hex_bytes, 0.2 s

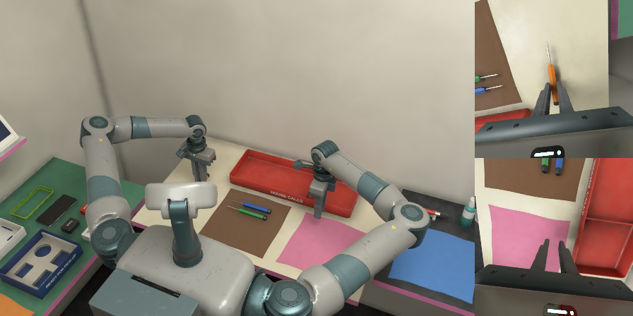R 228 1257 1183, -1 100 0, 44 1 90, 25. L -195 1297 1397, 0 100 0, -88 0 48, 17. Base. Camera 1329, -3 65 76, 100 4 0

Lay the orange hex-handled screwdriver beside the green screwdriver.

805801800800800800CE284C7246E18037F995BFFF800800800
